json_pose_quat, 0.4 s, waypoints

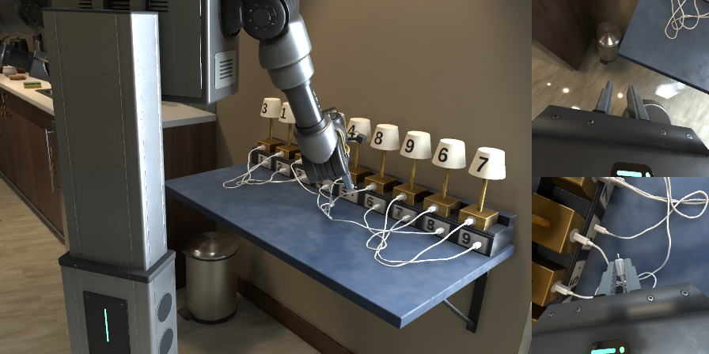R 511 -405 105, 2 -39 -92, -100 -6 0, 15. L 411 332 200, 53 -22 -82, -39 -92 0, 25. Base. Camera -891 -546 604, 91 26 -33, 29 -96 3
{"right": {"position": [0.511, -0.405, 0.105], "rotation": [0.136, 0.713, -0.673, 0.142], "gripper": 0.015}, "left": {"position": [0.411, 0.332, 0.200], "rotation": [0.060, 0.935, -0.188, 0.293], "gripper": 0.025}, "base": [0.000, 0.000, 0.000]}

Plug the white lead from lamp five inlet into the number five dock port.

{"right": {"position": [0.547, -0.394, 0.105], "rotation": [0.109, 0.843, -0.490, 0.192], "gripper": 0.000}}
